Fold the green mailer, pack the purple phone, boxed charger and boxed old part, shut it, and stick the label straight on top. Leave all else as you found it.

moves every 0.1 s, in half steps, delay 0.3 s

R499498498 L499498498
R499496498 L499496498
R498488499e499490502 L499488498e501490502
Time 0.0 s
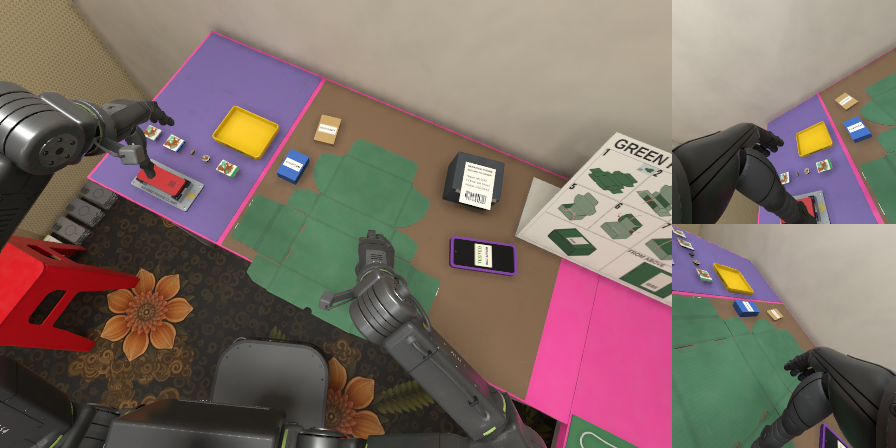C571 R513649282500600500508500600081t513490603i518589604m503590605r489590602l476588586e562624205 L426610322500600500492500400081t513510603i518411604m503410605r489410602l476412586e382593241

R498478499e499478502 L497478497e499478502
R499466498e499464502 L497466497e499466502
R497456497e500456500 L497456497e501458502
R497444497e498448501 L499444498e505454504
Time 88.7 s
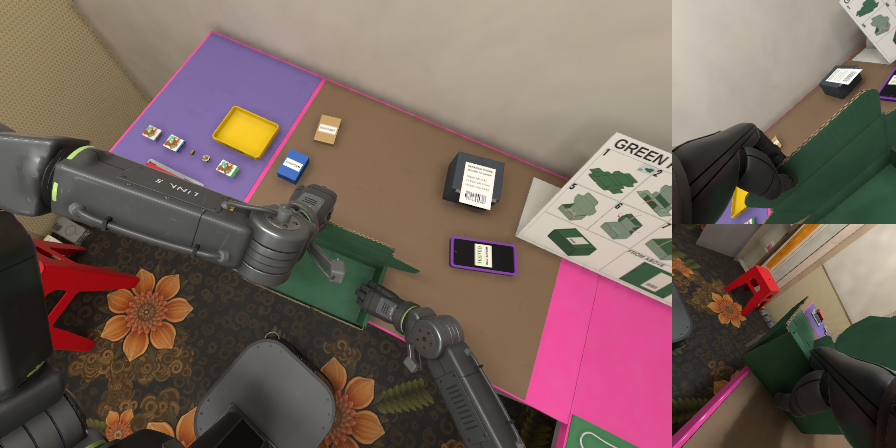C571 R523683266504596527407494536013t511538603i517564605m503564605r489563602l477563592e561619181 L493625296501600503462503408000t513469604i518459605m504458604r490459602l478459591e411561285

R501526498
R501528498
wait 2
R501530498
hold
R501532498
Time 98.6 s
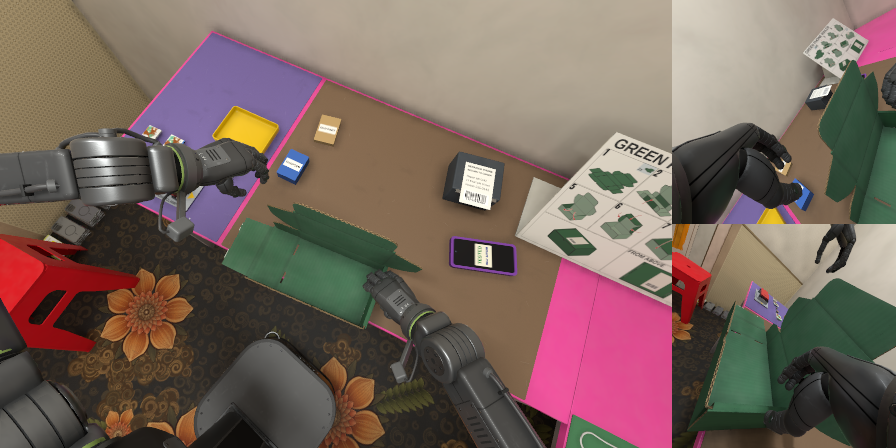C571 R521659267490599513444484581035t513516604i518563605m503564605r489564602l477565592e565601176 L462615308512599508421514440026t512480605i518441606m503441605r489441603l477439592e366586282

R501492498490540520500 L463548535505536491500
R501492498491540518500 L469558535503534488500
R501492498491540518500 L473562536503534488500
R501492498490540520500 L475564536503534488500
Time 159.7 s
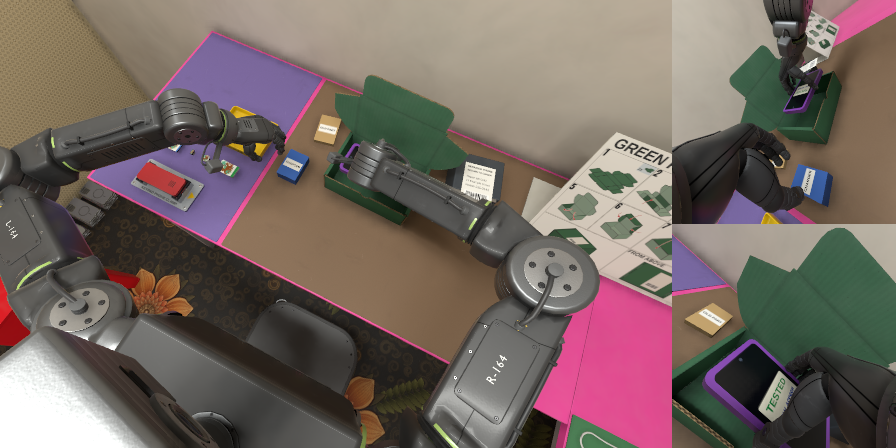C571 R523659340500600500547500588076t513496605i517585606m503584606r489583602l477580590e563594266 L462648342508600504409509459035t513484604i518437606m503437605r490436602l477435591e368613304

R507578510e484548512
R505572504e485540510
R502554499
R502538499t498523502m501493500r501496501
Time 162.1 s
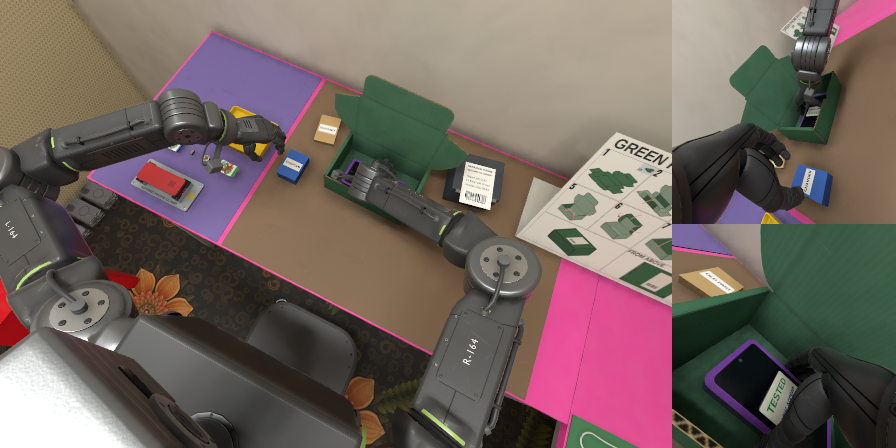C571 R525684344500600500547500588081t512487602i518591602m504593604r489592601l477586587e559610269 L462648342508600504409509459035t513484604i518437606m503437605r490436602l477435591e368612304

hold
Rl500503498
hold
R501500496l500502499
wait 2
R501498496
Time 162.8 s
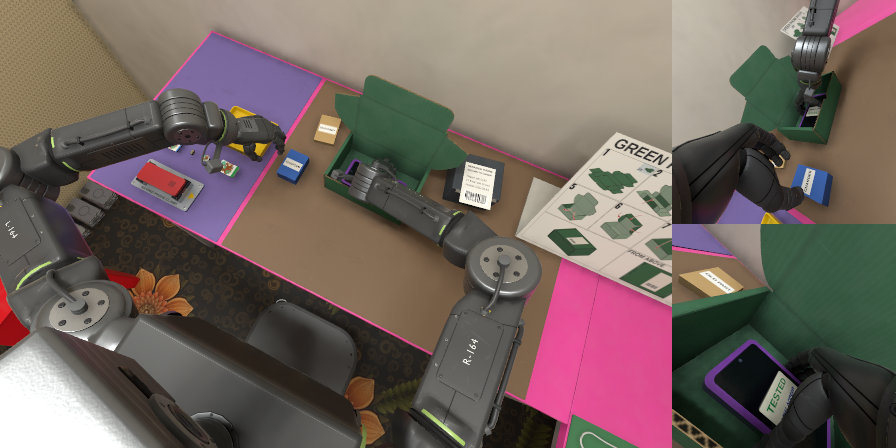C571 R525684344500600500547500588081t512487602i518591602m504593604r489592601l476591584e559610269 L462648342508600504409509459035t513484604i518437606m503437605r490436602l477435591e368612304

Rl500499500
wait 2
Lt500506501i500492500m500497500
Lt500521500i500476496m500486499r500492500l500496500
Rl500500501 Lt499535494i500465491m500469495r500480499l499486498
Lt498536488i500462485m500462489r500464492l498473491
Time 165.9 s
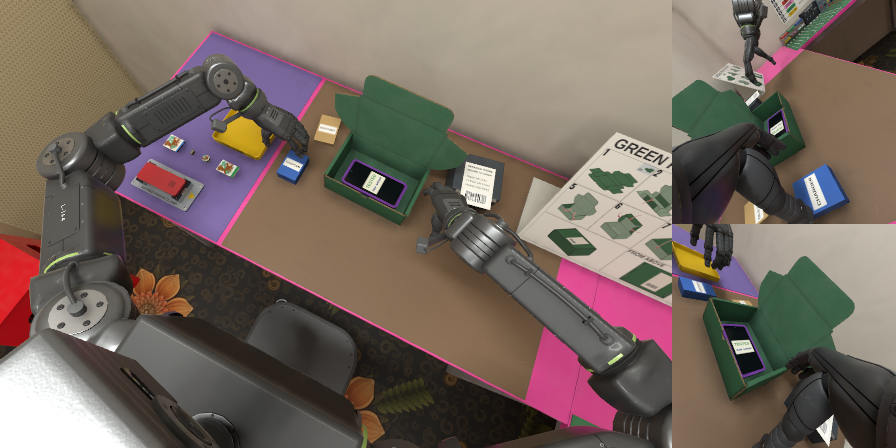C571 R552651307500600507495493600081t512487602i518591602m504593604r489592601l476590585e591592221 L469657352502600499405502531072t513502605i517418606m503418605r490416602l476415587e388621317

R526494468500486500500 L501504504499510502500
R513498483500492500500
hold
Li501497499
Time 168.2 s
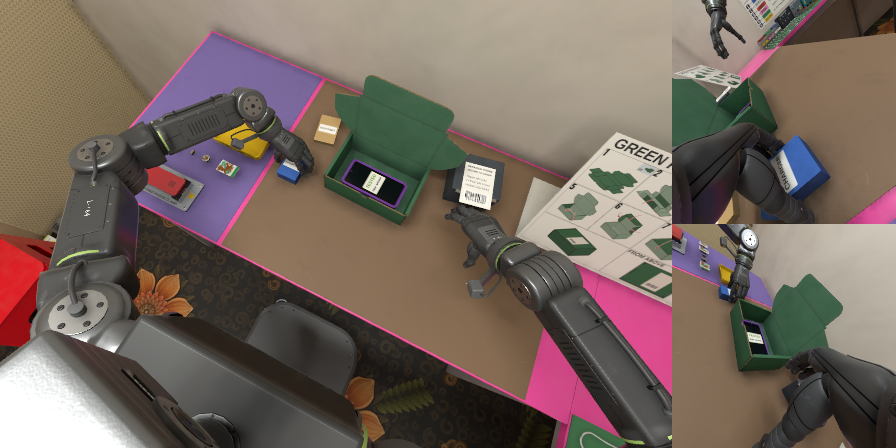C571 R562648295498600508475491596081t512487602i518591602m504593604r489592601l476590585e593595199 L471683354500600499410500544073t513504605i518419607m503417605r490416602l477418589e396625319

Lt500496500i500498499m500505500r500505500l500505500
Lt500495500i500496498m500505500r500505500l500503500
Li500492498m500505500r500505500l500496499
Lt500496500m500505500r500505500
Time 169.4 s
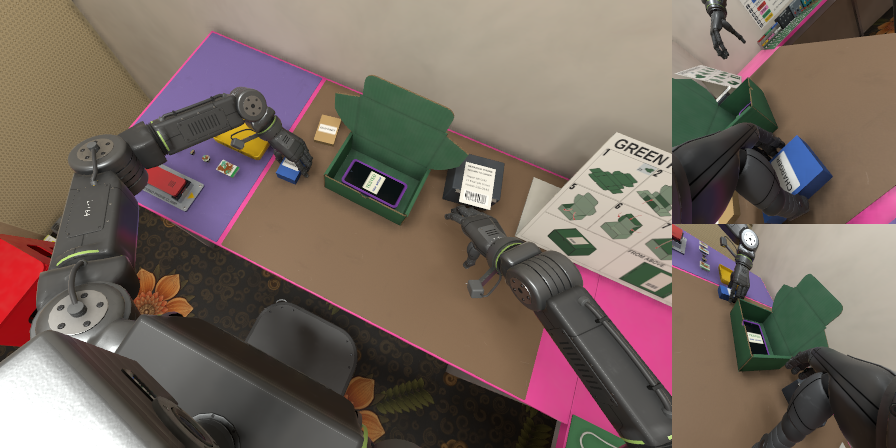C571 R562648295498600508475491596081t512487602i518591602m504593604r489592601l476590585e593595199 L471683354500600499410500544058t513493605i518416606m503428605r490426602l477425592e396625319

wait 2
L498482499t499487498i500502500m501511498
L498462499
L498436499
L499420498i500500499m501508499r500502500
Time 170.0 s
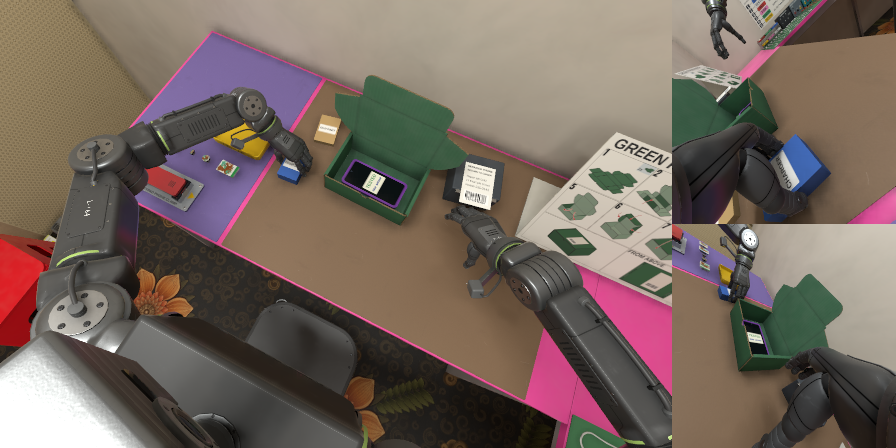C571 R562648295498600508475491596081t512487602i518591602m504593604r489592601l476590585e593595199 L471683354500600499410500544053t513491605i518422607m503428606r490427602l477425592e396625319

L503402497501496498500e488460505
L512398493500490500500e492456506
L528420491500478500500
L543452488500468500500
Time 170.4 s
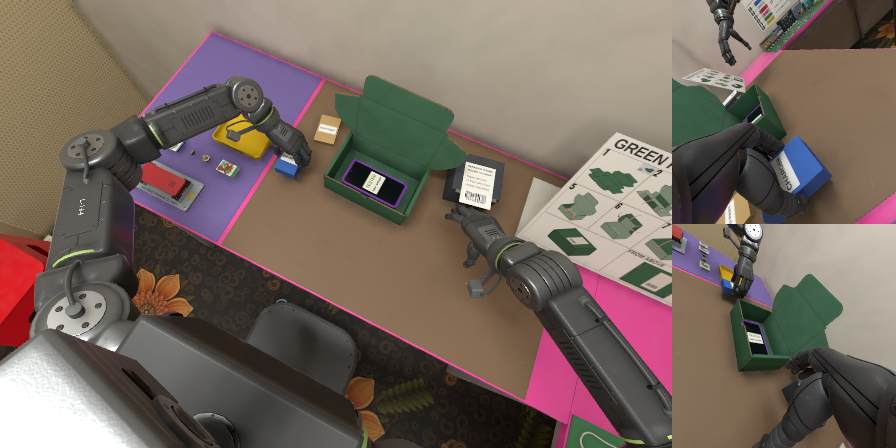C571 R562648295498600508475491596081t512487602i518591602m504593604r489592601l476590585e593595199 L471673354500600500410500544054t513492604i518423608m503429605r490428602l477425592e394622320

L554478486500460500500
L557486483500458500500
L557488483501456498500
L557488483501456498500
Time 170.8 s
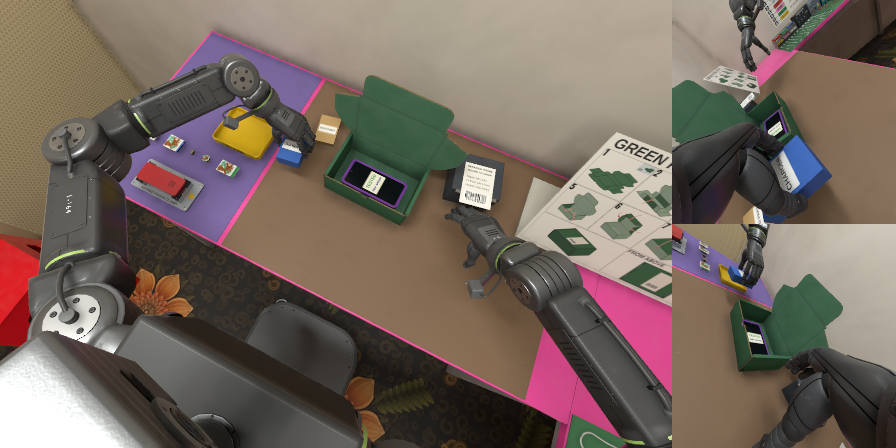C571 R562648295498600508475491596081t512487602i518591602m504593604r489592601l476590585e593595199 L475658353500600500405500533054t513492604i518423608m504429605r490428602l477425592e393615321

L557490483501456498500
L557490483501458498500
L557490483501458498500
L557488483501458498500e540484514
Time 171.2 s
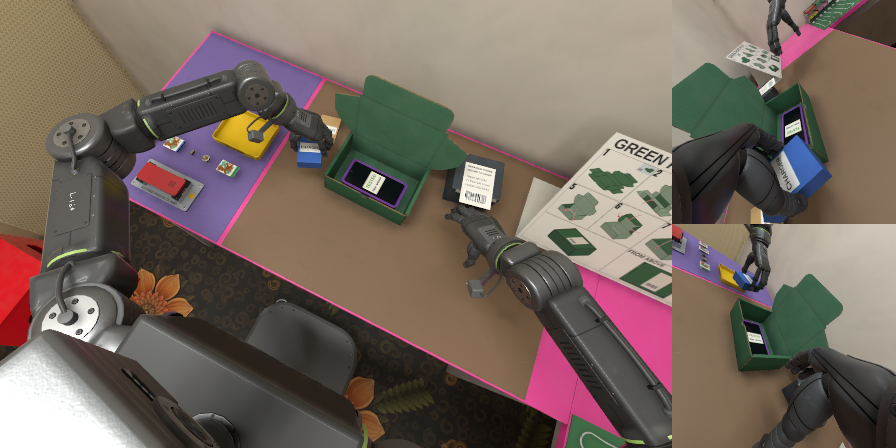C571 R562648295498600508475491596081t512487602i518591602m504593604r489592601l476590585e593595199 L486656350499600500400499506054t513492604i518423608m504429605r490428602l477425592e396614322

L557492481500456500500
L560492480501456498500
L562496478501456498500
L564502475501458498500
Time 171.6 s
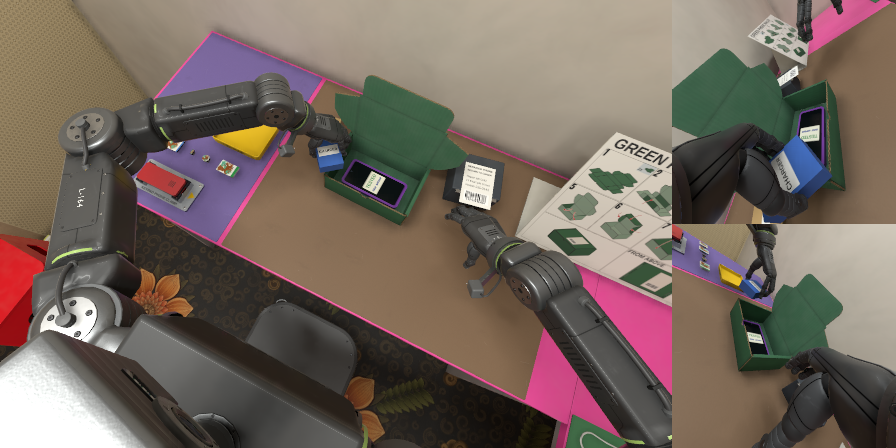C571 R562648295498600508475491596081t512487602i518591602m504593604r489592601l476590585e593595199 L495655348499600500402499482054t513492604i518423608m504429605r490428602l477425592e402613324

L564506473501458498500
L565508471501456498500
L567508471500456500500
L567508471500456500500e592492498
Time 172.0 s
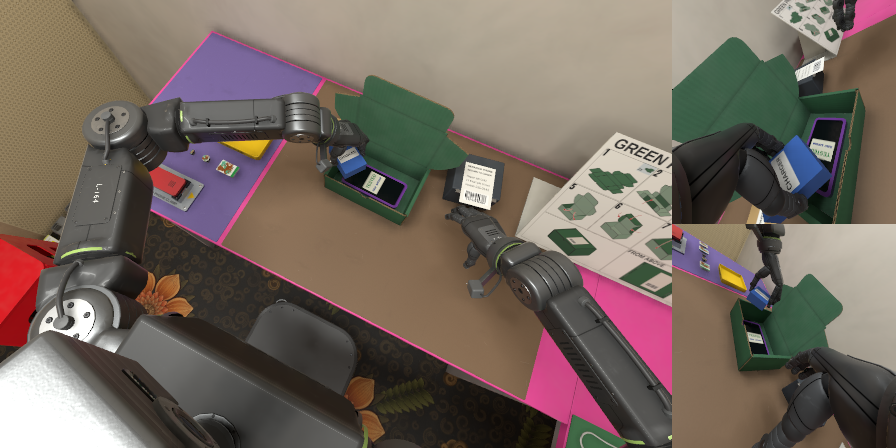C571 R562648295498600508475491596081t512487602i518591602m504593604r489592601l476590585e593595199 L508655344500600500412500453054t513492604i518423608m504429605r490428602l477425592e412612326

L567508471500458500500e595472494
L562506472502458499500e595460490
L555504474502464499500e587460486
L546504478502470499500e573464484
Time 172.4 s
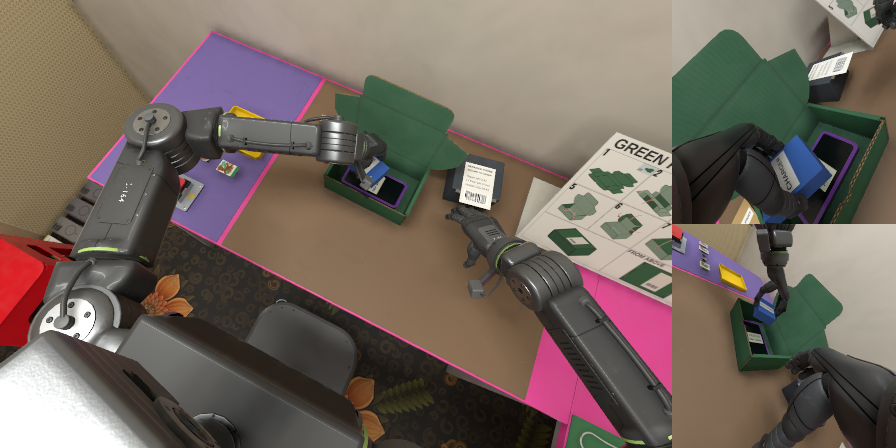C571 R562648295498600508475491596081t512487602i518591602m504593604r489592601l476590585e593595199 L520656339500600499428499430054t513492604i518423607m504428605r490428602l477425592e427613326

L532502484500478500500e556472485
L520500489500486500500t501485499e539480488
L508498494500492500500
hold
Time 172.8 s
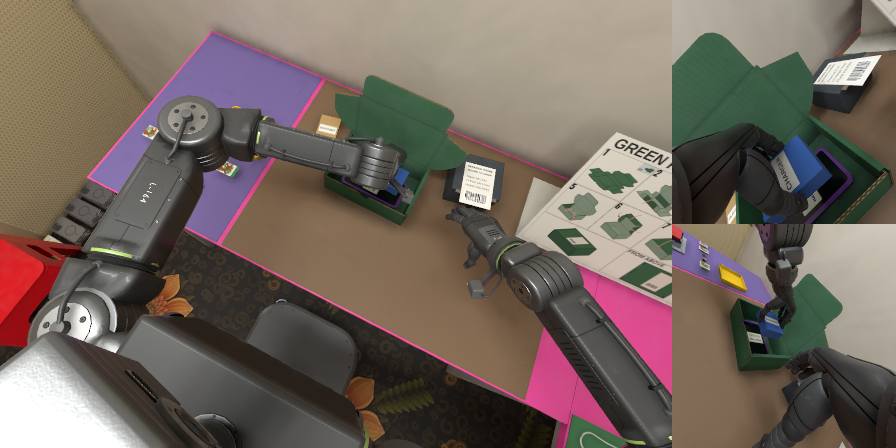C571 R562648295498600508475491596081t512487602i518591602m504593604r489592601l476590585e593595199 L530658335500600500445500417054t513492604i518423607m504428605r490428602l477425592e443606324

hold
hold
hold
hold
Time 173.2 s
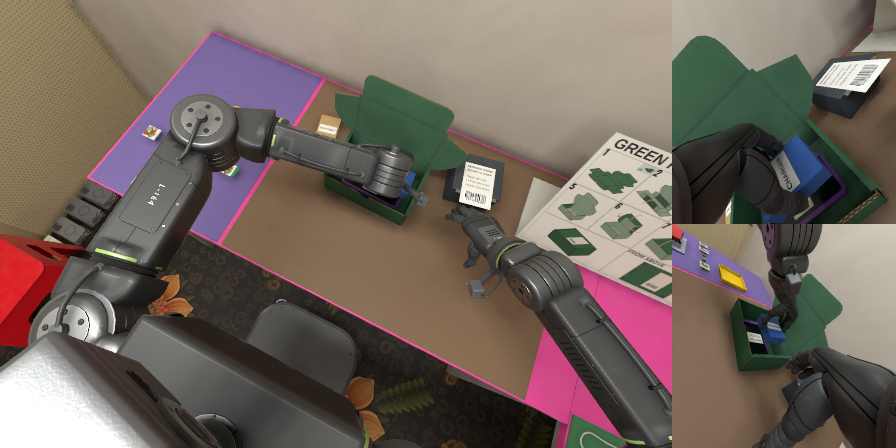C571 R562648295498600508475491596081t512487602i518591602m504593604r489592601l476590585e593595199 L534658334499600500453500412054t514492605i518423607m504428605r490428602l477425592e448603323

L496498501
hold
hold
Lt499486499m500509499
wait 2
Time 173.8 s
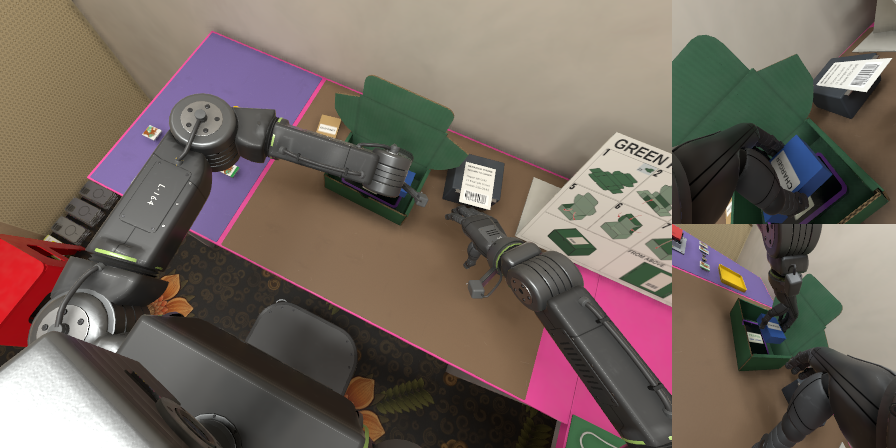C571 R562648295498600508475491596081t512487602i518591602m504593604r489592601l476590585e593595199 L534658334499600500452500412053t514492605i518423607m504428605r490428602l477425592e448603323

L502520507e505504497
L506542514e516516494
L510562517e517528492
L508566515
L503562511t498486498
L500552506501500498500
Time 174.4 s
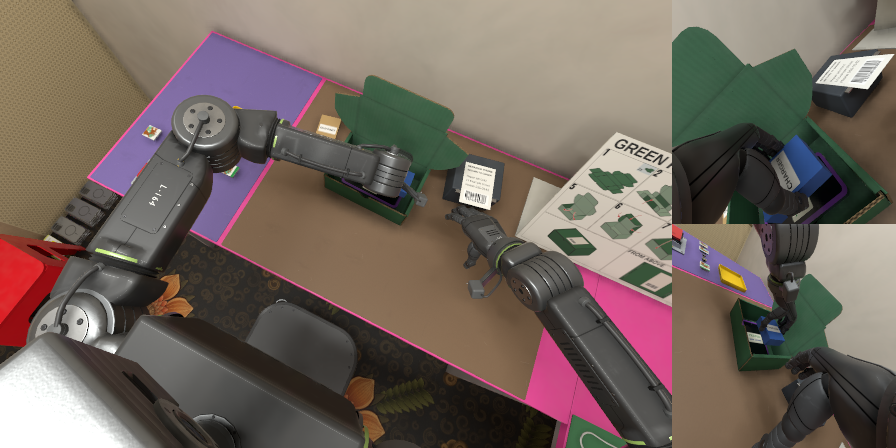C571 R562648295498600508475491596081t512487602i518591602m504593604r489592601l476590585e593595199 L535662335499600500453500412053t514492605i518423607m503428606r489428602l477425592e449604323

L498540501
L498526499
L498520499
L498514499
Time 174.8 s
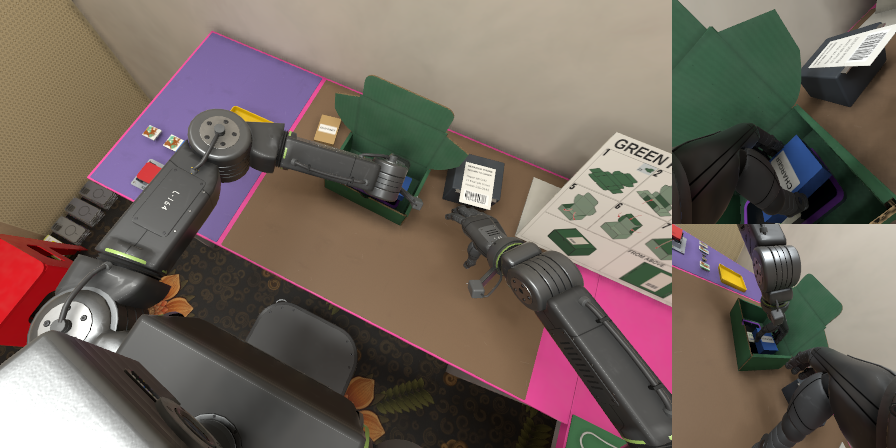C571 R562648295498600508475491596081t512487602i518591602m504593604r489592601l476590585e593595199 L536673338499600500453499412054t513492605i518423607m503428606r489428602l477425592e451610321

L498510499
hold
hold
hold
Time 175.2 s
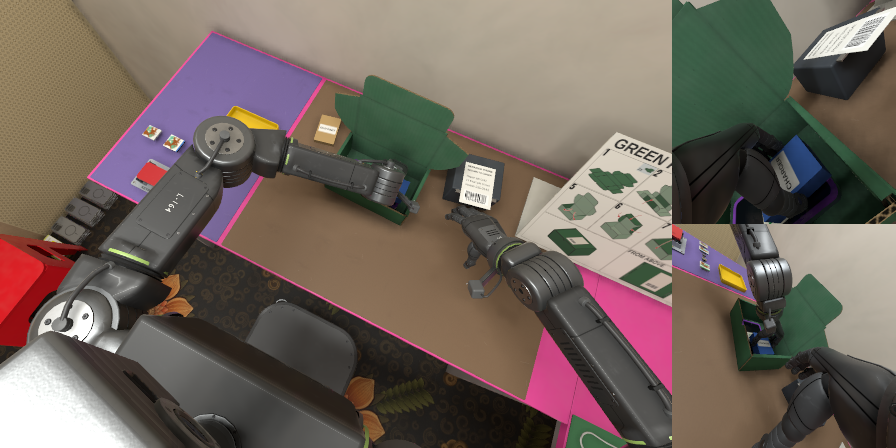C571 R562648295498600508475491596081t512487602i518591602m504593604r489592601l476590585e593595199 L536678338500600500452500412054t513492604i518423607m503428606r489428602l477425592e451613321

Lt499489499m501507499
Lt500496500m500502500r500501500
Lt500501500i500499500m500499500r500499500
Lt500501500i500498500m500499500r500498500l500499499
Lt500502500i500497499m500498500r500497500l500498499
Lt500502500i500497499m500497500r500497500l500497499
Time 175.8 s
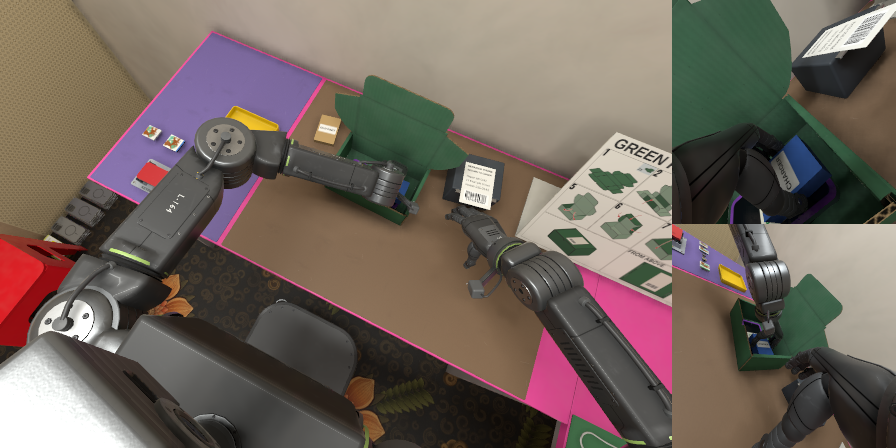C571 R562648295498600508475491596081t512487602i518591602m504593604r489592601l476590585e593595199 L537679338500600500452500412054t513492604i518423607m503428606r489428602l477425592e451614321

Lt500503500i500495498m500496500r500496500l499495498
Li500494498m500497500
Ll500497499
Lt500505500i500493498m500496500r500496500l500496498
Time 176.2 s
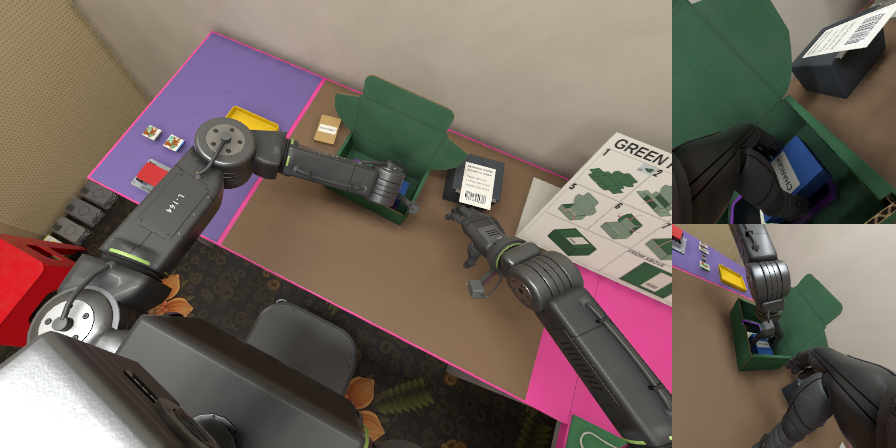C571 R562648295498600508475491596081t512487602i518591602m504593604r489592601l476590585e593595199 L536679338500600500452500412058t513495605i518422607m503426606r489425602l478425592e451614321

Lt500505500i500493498
Ll499497499
hold
Li500498499
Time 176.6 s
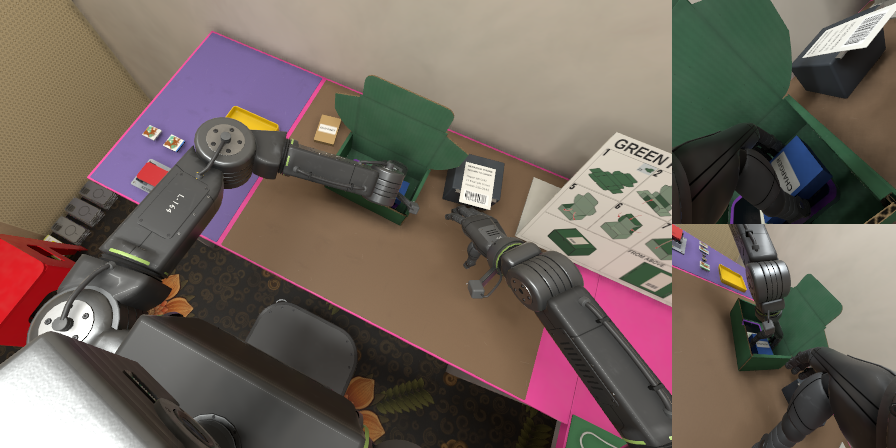C571 R562648295498600508475491596081t512487602i518591602m504593604r489592601l476590585e593595199 L536679338500600500452500412063t513497605i517420607m503423606r489423602l477422591e451614321

Li500499500
Li500498499
Li500500499
Li500503499
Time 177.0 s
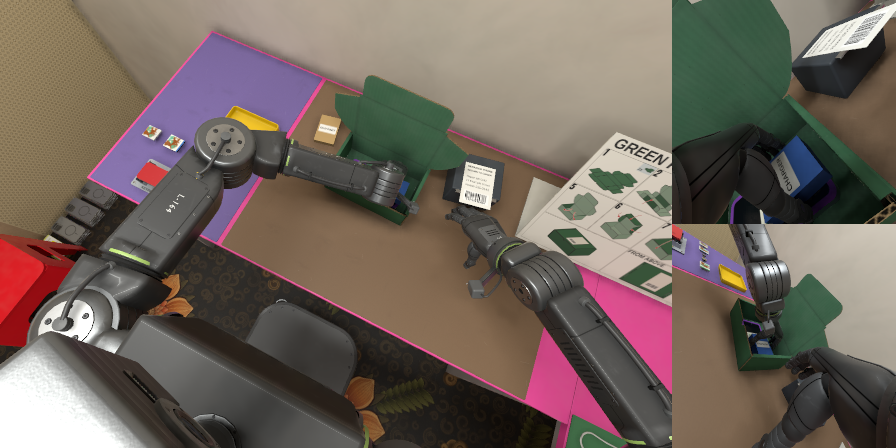C571 R562648295498600508475491596081t512487602i518591602m504593604r489592601l476590585e593595199 L536679338500600500452500412071t513501605i517416606m503419606r489419602l477419590e451614321

L496494499
L497472497
L495448494e498468506
L494428492e496456507
L489420488
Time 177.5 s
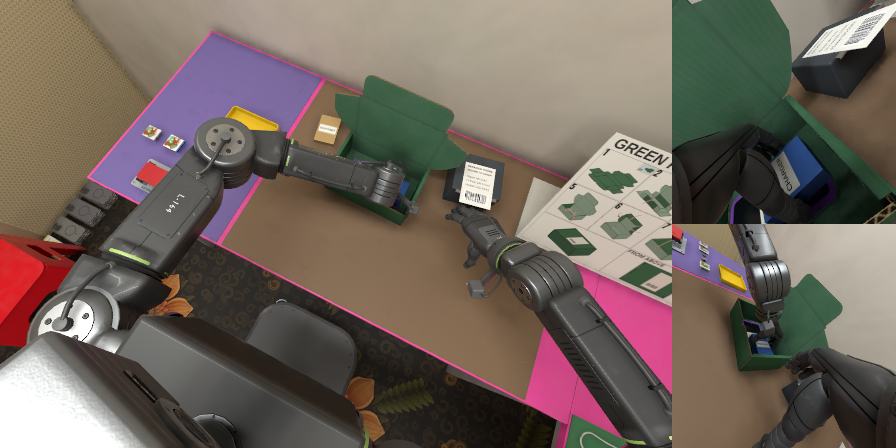C571 R562648295498600508475491596081t512487602i518591602m504593604r489592601l476590585e593595199 L536679338500600500452500412069t513502604i517420606m503419606r489419602l477419589e451614321

L467420492501504502500e469446514
L442428500503510505500t500503500i500497500m500497499r500497500l500498499e445432517
L415450519505516506500l500497499e421442521
L398474537506522508500m500498500e403460520
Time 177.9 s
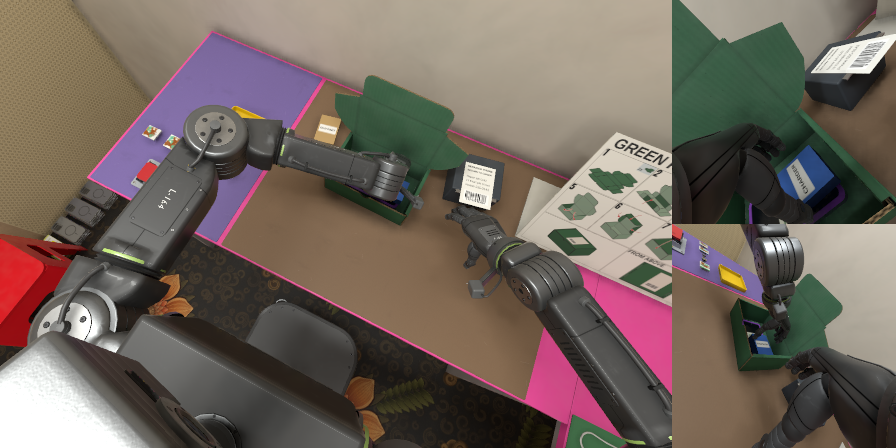C571 R562648295498600508475491596081t512487602i518591602m504593604r489592601l476590585e593595199 L536667336500600500452500412069t513502605i517419605m503419606r489419602l477419589e450607322

L386488550507524510500
L383492553507524512500
L383494553509524513500
L383494553509524511500e387490494
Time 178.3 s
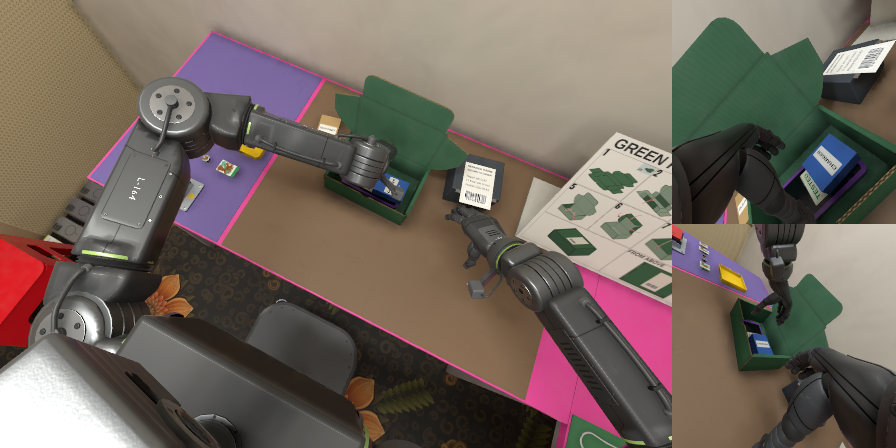C571 R562648294497600508475491596081t512487602i518591602m504593604r489592601l476590585e593595199 L523658339497600503445501417075t513504604i517417605m503417605r489417602l476417588e436597326

L383494553507524510500e389490487
L386494555507524510500e397490481
L397496560505530510500e409498478
L414496567506536508500e429500479
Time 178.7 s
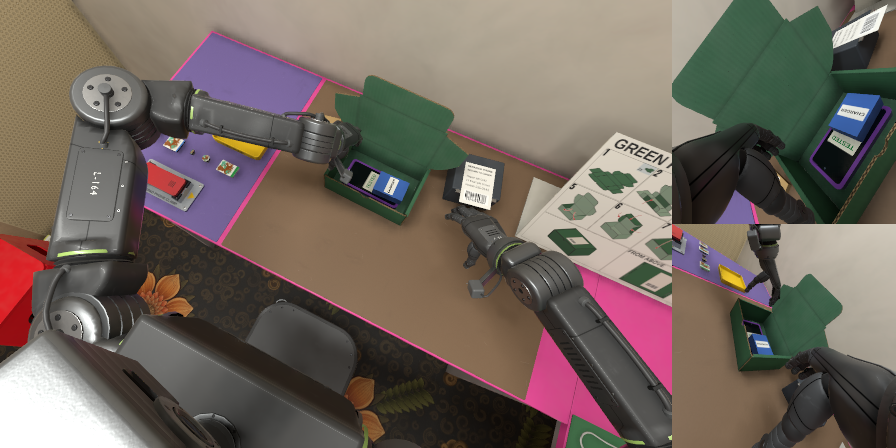C571 R562648295498600508475491596081t512487602i518591602m504593604r489592601l476590585e593595198 L502656349491599510432502426075t513505604i517416605m503417605r489416602l476416588e415595326

L440500570503540505500e454498485
L465500569501544502500e485504496
L481502567502544501500e503512503
L485500566502544501500
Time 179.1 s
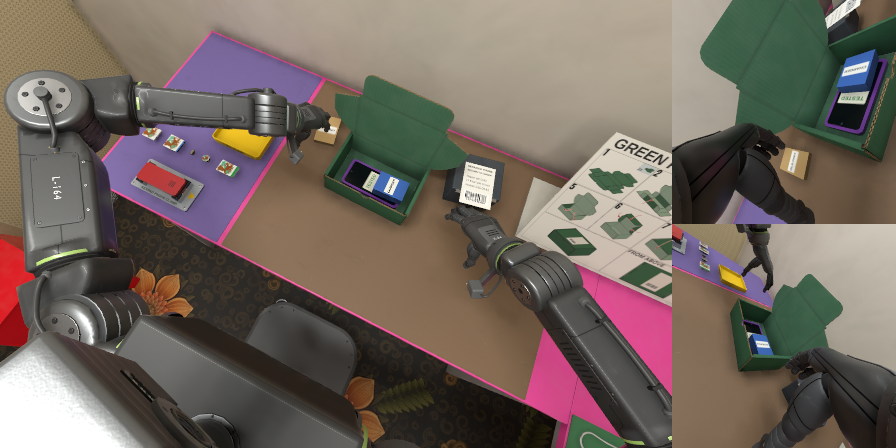C571 R562648295498600508475491596081t512487602i518591602m504593604r489592601l476590585e593595199 L484656359488598515422500438075t513505604i517416605m503417606r489416602l476416588e397594323

L485500566502544501500
L487500567502546501500
L487502567502546499500
L490504562501546498500
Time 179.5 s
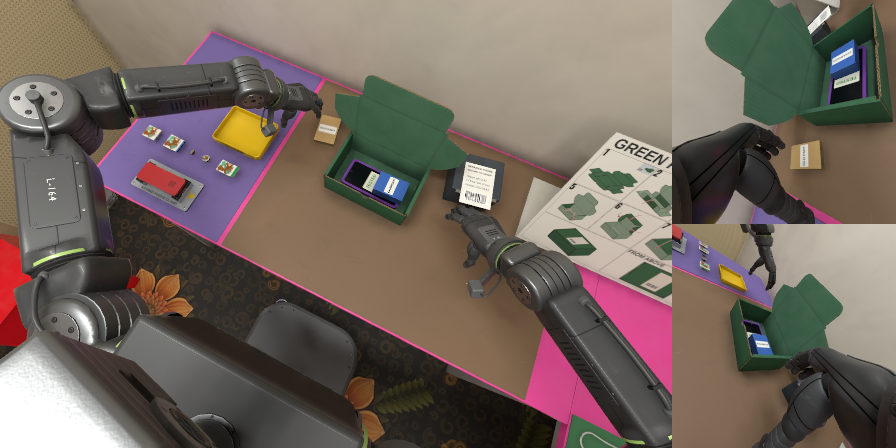C571 R562648295498600508475491596081t512487602i518591602m504593604r489592601l476590585e593595199 L478656374492598519407499464075t513505604i517416605m503417606r489416602l476416588e396595322

L501506546501546498500
L516510525502544499500
L529514502502538499500
L537516486502532501500
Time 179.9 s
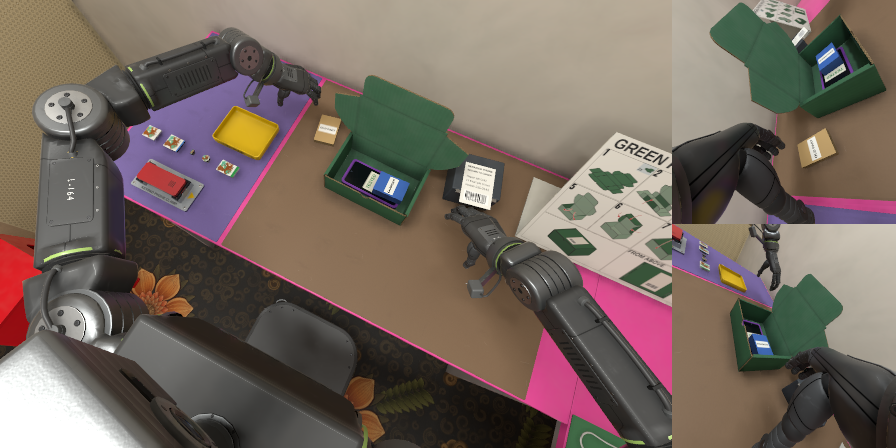C571 R562648295498600508475491596081t512487602i518591602m504593604r489592601l476590585e593595199 L476656385497598520401499489075t513505604i517416605m503417606r489416602l476416588e402602325

L533514480502524501500
L523510484502516501500
L511504491500508500500
L504500495500504500500
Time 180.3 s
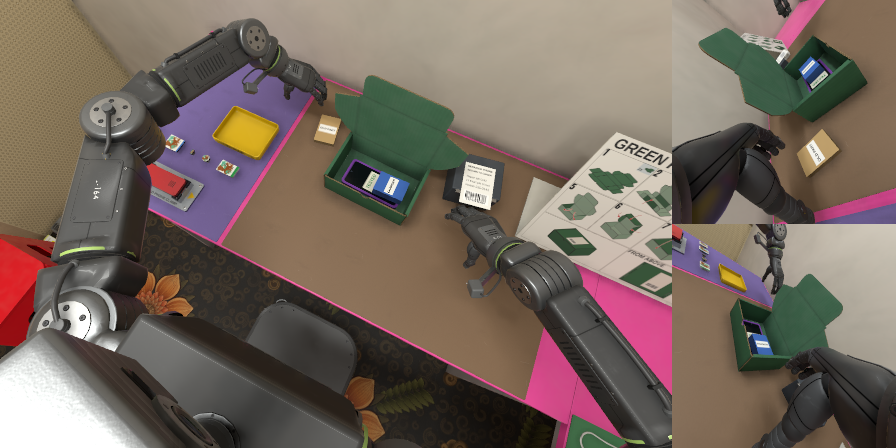C571 R562648295498600508475491596081t512487602i518591602m504593604r489592601l476590585e593595199 L479659389504598520401501516075t513505604i517416605m503417606r489416602l476416588e413607327

hold
hold
L501526498
L501556498
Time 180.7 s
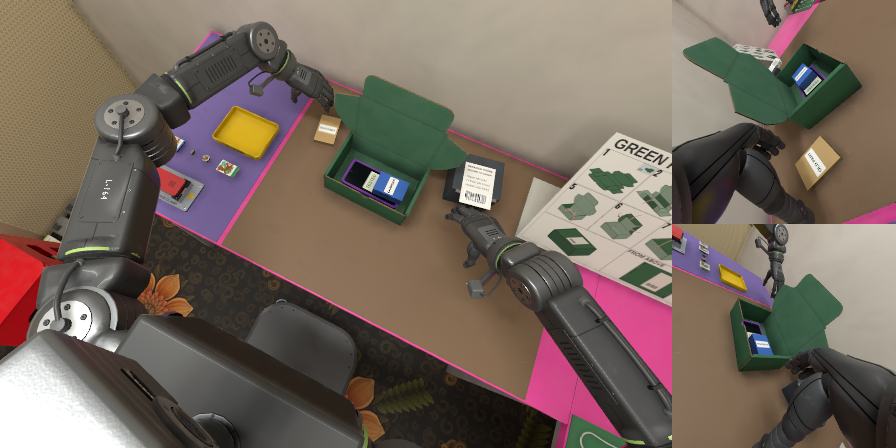C571 R562648295498600508475491596081t512487602i518591602m504593604r489592601l476590585e593595198 L484660387505598520403500525075t513505604i517416605m503417606r489416602l476416588e417609327

L501580498
L505586497e534540497
L519570493
L537546488
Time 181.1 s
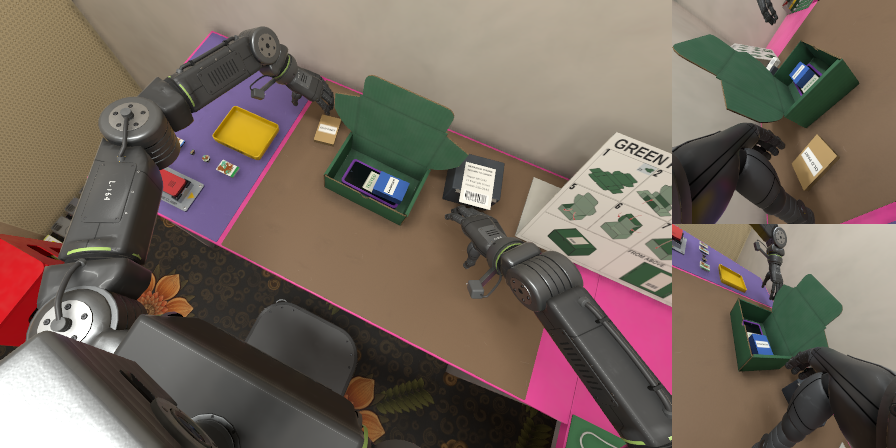C571 R562648295498600508475491596081t512487602i518591602m504593604r489592601l476590585e593595199 L484665387505598520403500525075t513505604i517416605m503417606r489416602l476416588e418611327

L546530484
L546524484
L531526488
L512526493
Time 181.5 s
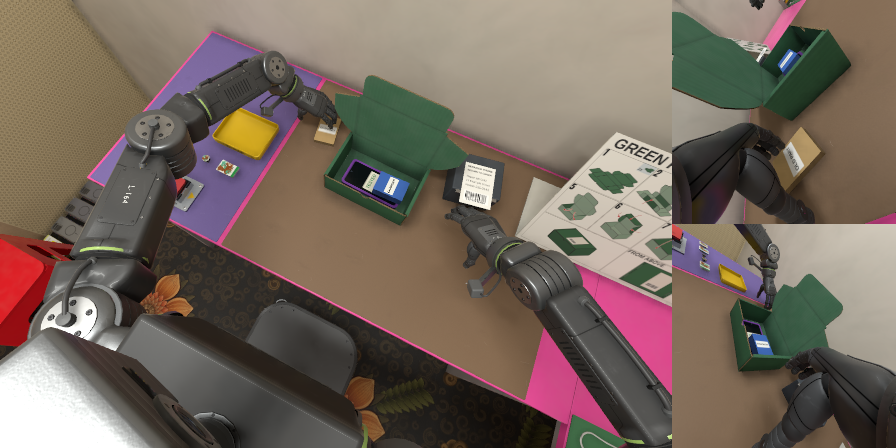C571 R562648295498600508475491596081t512487602i518591602m504593604r489592601l476590585e593595198 L487678386505598520403500526075t513505604i517416605m503417606r489416602l476416588e424617326

L501518496
hold
hold
hold
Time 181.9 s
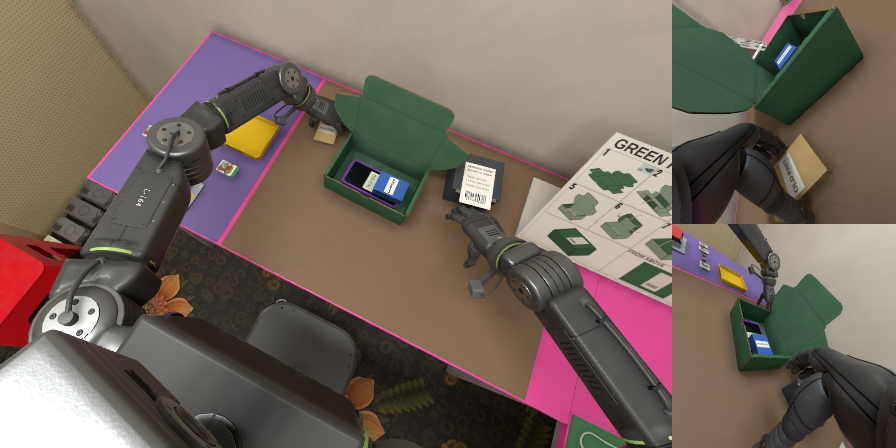C571 R562648295498600508475491596081t512487602i518591602m504593604r489592601l476590585e593595198 L494683385505598520403500526075t513505604i517416605m503417606r489416602l476416588e430620325

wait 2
Lt500495500i500506500m500504500r500504500l500502501
hold
Lt500495500i500506500m500504500r500504500
Lt500496500i500506500m500505500r500504500l500502501
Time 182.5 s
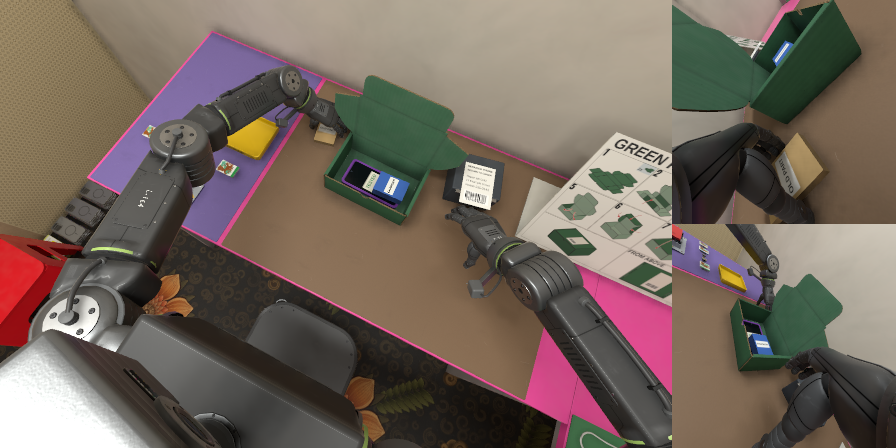C571 R562648295498600508475491596081t512487602i518591602m504593604r489592601l476590585e593595198 L494684384505598520403500525075t513504604i517417605m503417606r489416602l476416588e430621325

Lt500495500i500506500r500504500l500502501
Li500506500m500505500r500505500l500503501
Lt500496500i500506500m500505500r500505500l500504502
Lt500496500i500502501m500505500r500505500
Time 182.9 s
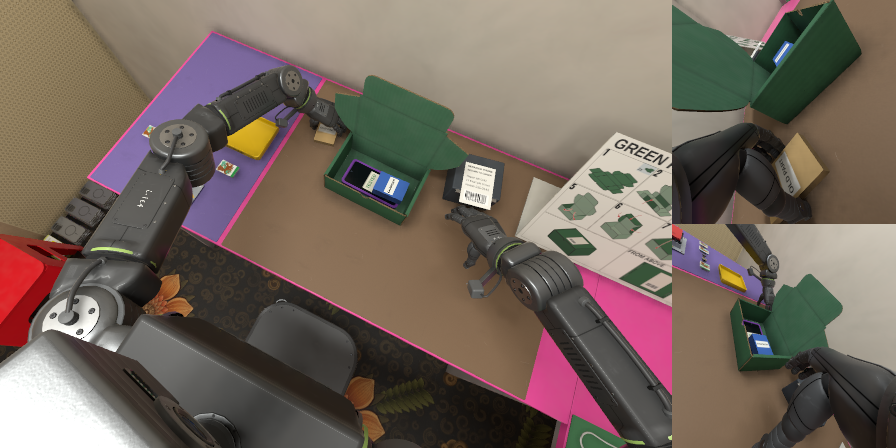C571 R562648295498600508475491596081t512487602i518591602m504593604r489592601l476590585e593595198 L494684384505598520403500525064t513499605i517423605m503422606r489421602l476418589e430621325

Lt500501500m500505500r500505500l500506501
Lt500498500i500503500m500501500r500506500l501509501
Lt500491500i500506500
Lt500484499i500508499m500501499
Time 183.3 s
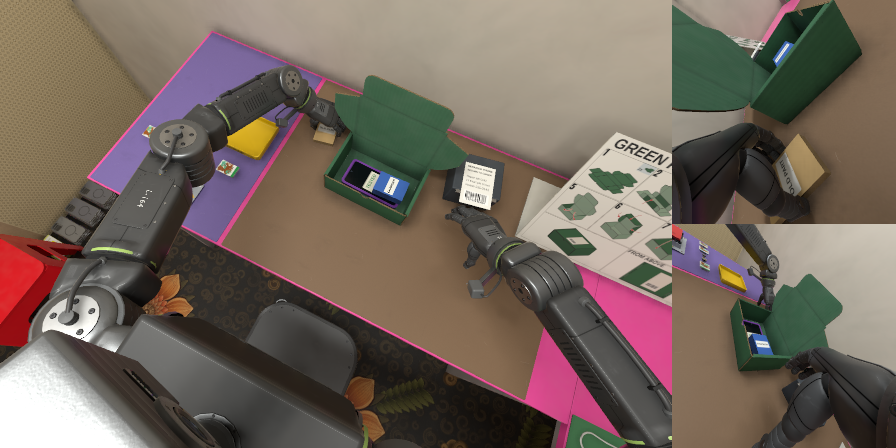C571 R562648295498600508475491596081t512487602i518591602m504593604r489592601l476590585e593595198 L494684384505598520403500525055t513495605i517427605m503427606r489428602l476423591e430621325

Lt500482499i500508499m500503499r500502500
Li500509499m500505499l500501500
Li500510500
Ll500501500
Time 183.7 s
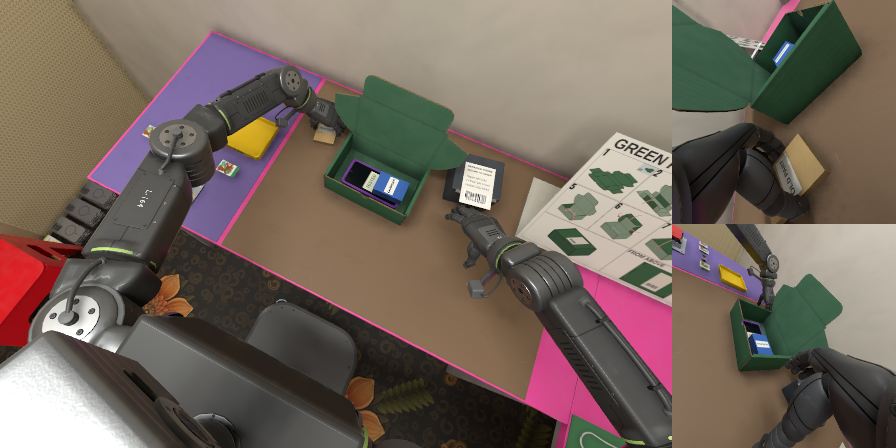C571 R562648295498600508475491596081t512487602i518591602m504593604r489592601l476590585e593595198 L494684384506598520403500525054t513495605i517428605m503428606r489431602l477431592e430621325

Lt499484499
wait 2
L494484500
L489470503
L473464507
L460470507
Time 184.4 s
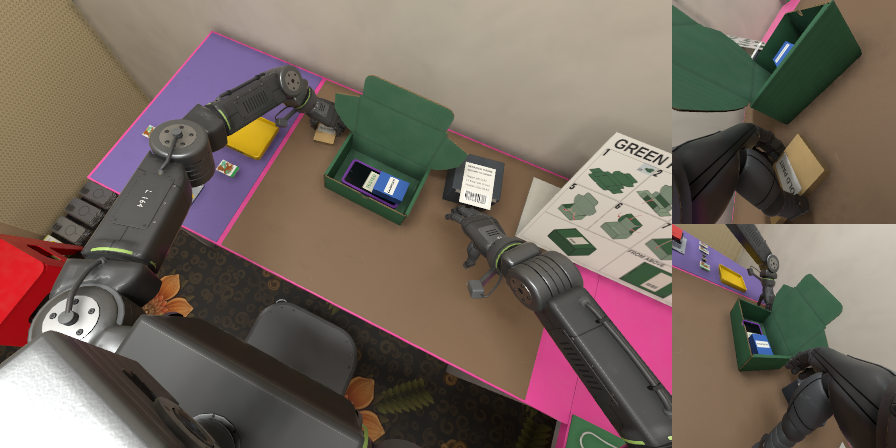C571 R562648295498600508475491596081t512487602i518591602m504593604r489592601l476590585e593595198 L494684384505598520403500525053t513494605i517429605m503428605r489431602l477432592e430621325

L452472509
L454466508
L469442506
L480418503500498500500e473454507
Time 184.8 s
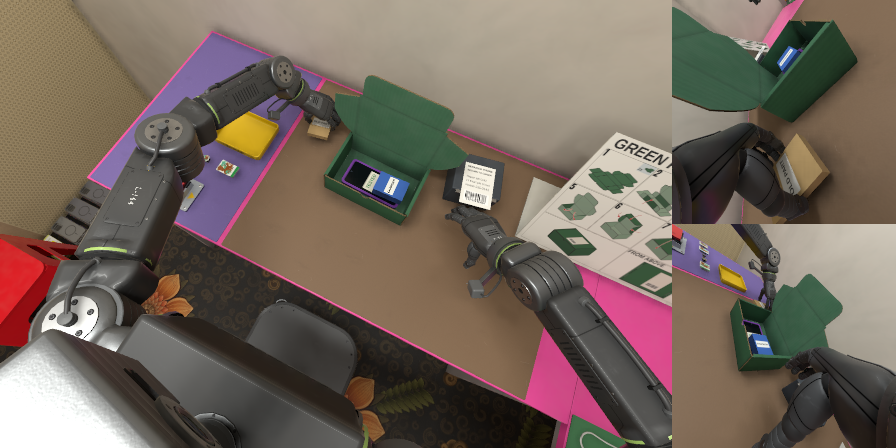C571 R562648295498600508475491596081t512487602i518591602m504593604r489592601l476590585e593595198 L489679386505598520403500525053t512494605i517429606m503428605r489432602l477432592e426618326

L477406508500488500500e469446508
L465412515500478500500e458446500
L457436512498466499500e451460498
L460460501498460499500t501484499r500502500
